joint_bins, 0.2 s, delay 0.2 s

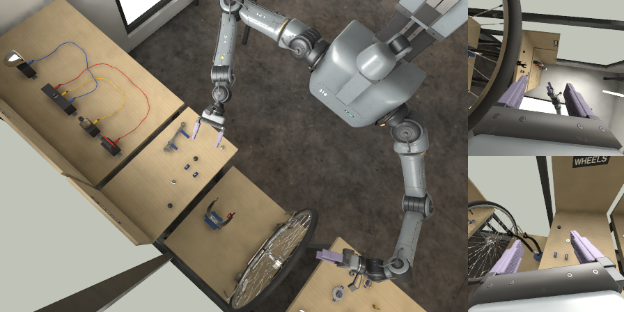R joints 14 85 -36 126 -10 -21 -98, 525 -314 306, 82 32 -48, 36 -93 0, 94. L joints 25 53 -8 77 -68 37 -67, 564 341 335, 42 -89 -16, 0 -17 98, 75. Torso joints 569. Base. Camera 831 -58 1458, -28 -10 -95, -65 75 11

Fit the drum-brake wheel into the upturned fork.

128 128 128 128 128 128 128 255 128 128 128 128 128 128 128 203 128 143 135 128
